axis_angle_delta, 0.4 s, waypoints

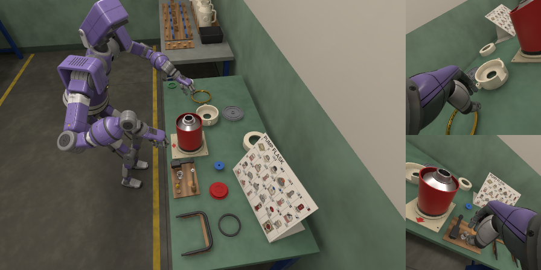R 450 -371 232, 1 0 -100, 98 18 1, 18, tips 15 31 124, 24 63 126, 6 63 125, -10 41 66. L 501 190 121, 23 -5 -97, -94 23 -24, 24, tips 15 -27 125, 23 -66 125, 7 -67 125, -10 -41 66. Base. Camera 746 -1066 1122, -8 66 -75, 99 12 0

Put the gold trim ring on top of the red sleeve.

right position: 0.0 0.0 0.0; rotation: -0.85 0.52 -0.05 0.1; ring: 0.0 0.0 0.0
left position: 0.0 11.4 -6.7; rotation: 0.05 0.50 0.86 15.2; gripper: 2.4; thumb: 0.0 0.0 0.0; index: 0.0 0.0 0.0; middle: 0.0 0.0 0.0; ring: 0.0 0.0 0.0
base: 0.0 0.0 0.0
